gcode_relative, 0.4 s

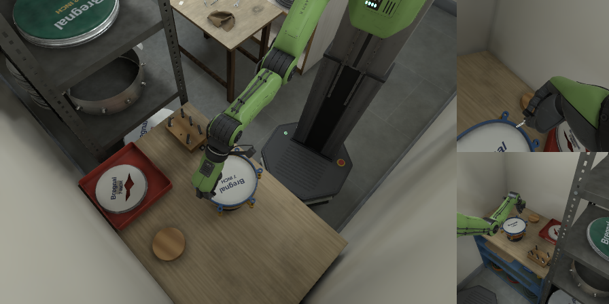R 695 -163 225, -1 1 -100, 100 -3 -1, 5, tips 15 37 124, 23 58 125, 5 55 125, -10 42 57. Base. Camera 941 58 1116, -38 -25 -89, -55 84 0

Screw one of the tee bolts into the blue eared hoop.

G91 G1 X13.5 Y30.9 Z-2.7 A-3.0 B-1.9 C8.4 S0.0
M100 (thumb) -1.3 0.0 0.0
M100 (middle) 0.2 -1.0 -0.6
M100 (ring) 0.0 1.0 -0.9
